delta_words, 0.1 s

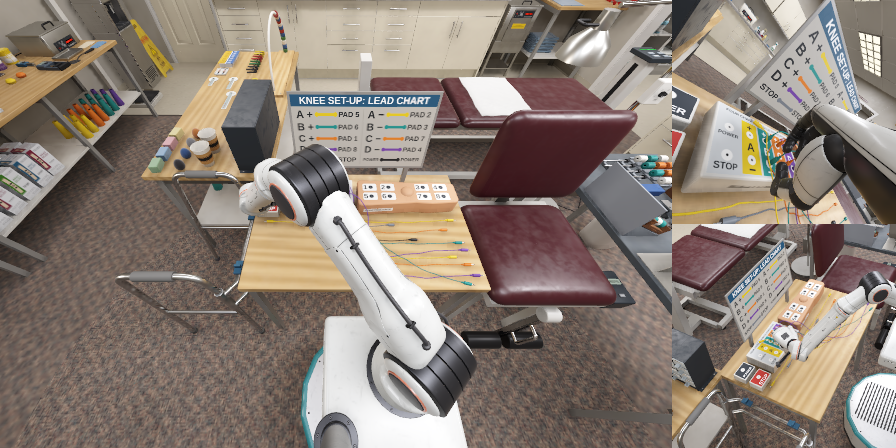R -113 738 659, 37 91 21, 41 -36 84, 8, tips 24 46 155, 25 88 157, 9 62 105, -14 57 94, -31 55 85. Base. Head 0 54. Camera 864, 0 81 58, 100 0 0

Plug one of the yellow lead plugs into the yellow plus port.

R right 3 down 1 near 10 tipaway 1 cw 6 tipleft 6 close 1t500500500i500500500m500500500l500500500
